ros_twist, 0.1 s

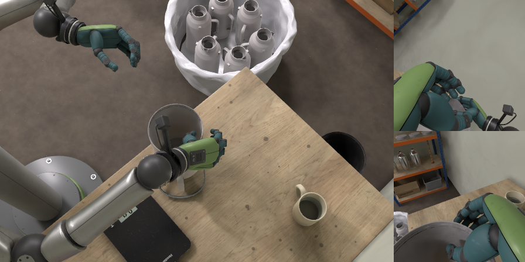R 719 69 1164, -9 63 -77, 99 15 0, 34, tips 15 22 124, 21 71 126, 4 71 125, -13 72 122, -27 74 109. L 518 165 1310, 62 -78 1, -78 -62 5, 32, tips 15 -23 124, 21 -70 125, 4 -71 125, -12 -71 122, -28 -73 109. Camera 769 -329 2232, -6 35 -93, 99 15 -1

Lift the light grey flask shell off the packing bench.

right_twist: {linear: {x: 0.001, y: -0.046, z: 0.002}, angular: {x: -0.01, y: -0.02, z: -0.74}}
right_gripper: {position: 0.034}
right_thumb: {thumb_x: 0.000, thumb_y: 0.000, thumb_z: 0.000}
right_index: {index_x: 0.000, index_y: 0.000, index_z: 0.000}
right_middle: {middle_x: 0.000, middle_y: 0.000, middle_z: 0.000}
right_ring: {ring_x: 0.000, ring_y: 0.000, ring_z: 0.000}
right_little: {little_x: 0.000, little_y: 0.000, little_z: 0.000}
left_twist: {linear: {x: 0.002, y: -0.001, z: -0.145}, angular: {x: 0.00, y: -0.04, z: -0.39}}
left_gripper: {position: 0.033}
left_thumb: {thumb_x: 0.000, thumb_y: 0.000, thumb_z: 0.000}
left_index: {index_x: 0.000, index_y: 0.000, index_z: 0.000}
left_middle: {middle_x: 0.000, middle_y: 0.000, middle_z: 0.000}
left_ring: {ring_x: 0.000, ring_y: 0.000, ring_z: 0.000}
left_little: {little_x: 0.000, little_y: 0.000, little_z: 0.000}
